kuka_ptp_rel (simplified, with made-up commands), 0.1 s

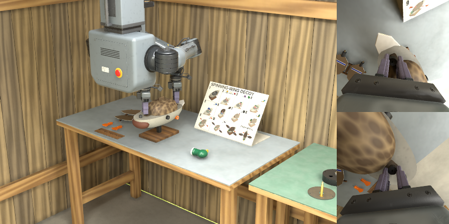R joints 90 -15 -109 101 -71 -4 62, 260 123 977, 0 0 -100, -60 -80 0, 23. L joints 99 18 -123 88 -60 9 -56, 515 115 979, 0 0 -100, -59 -81 0, 23. Torso joints 764. Base. Camera -1675 -1798 1941, 70 63 -34, 67 -75 -1

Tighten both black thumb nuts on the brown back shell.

R: PTP_REL {A1 0.03, A2 -0.03, A3 -0.01, A4 -0.02, A5 0.03, A6 0.02, A7 -0.21}
R: GRIP(38.4)
L: GRIP(38.3)
